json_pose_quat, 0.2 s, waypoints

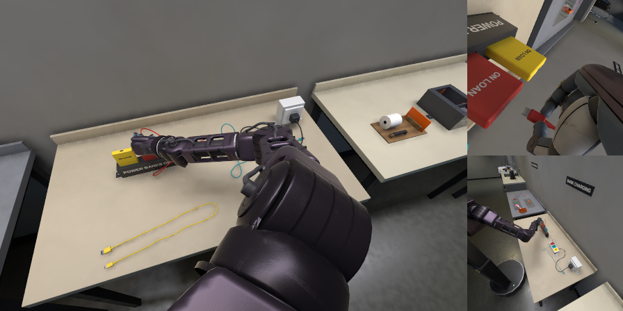R 587 -355 164, 76 -58 -29, 59 81 -7, 3, tips 15 26 90, 16 46 92, 6 38 52, -9 36 46, -19 36 42. Base. Head -61 53. Camera 86 -69 717, 29 -53 -80, -88 -48 0
{"arm": {"position": [0.587, -0.355, 0.164], "rotation": [0.557, 0.229, 0.770, -0.212], "gripper": 0.003, "thumb": [0.015, 0.026, 0.090], "index": [0.016, 0.046, 0.092], "middle": [0.006, 0.038, 0.052], "ring": [-0.009, 0.036, 0.046], "little": [-0.019, 0.036, 0.042]}, "base": [0.000, 0.000, 0.000], "head": [-1.071, 0.921]}

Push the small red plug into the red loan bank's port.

{"arm": {"position": [0.593, -0.357, 0.155], "rotation": [0.549, 0.227, 0.774, -0.219], "gripper": 0.000, "thumb": [0.016, 0.039, 0.084], "index": [0.019, 0.033, 0.084], "middle": [0.006, 0.039, 0.051], "little": [-0.018, 0.035, 0.043]}, "head": [-1.068, 0.921]}
